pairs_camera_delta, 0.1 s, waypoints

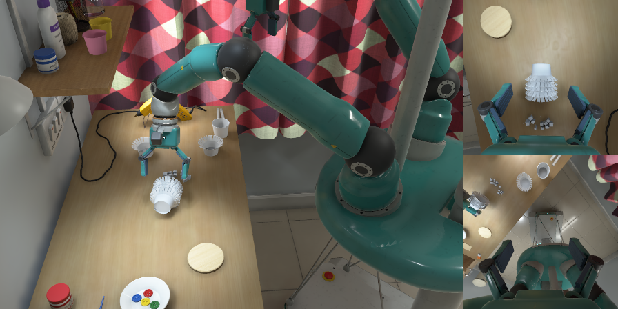R 75 -304 1183, 0 80 60, 65 -46 60, 96. L -178 59 1170, -4 98 21, -99 -6 10, 96. Camera 1609, 0 -80 -60

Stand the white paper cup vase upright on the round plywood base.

R: position x=+1 y=+0 z=+0 | L: position x=-1 y=+4 z=+3 rotation rx=+0.2 ry=-1.8 rz=-0.7
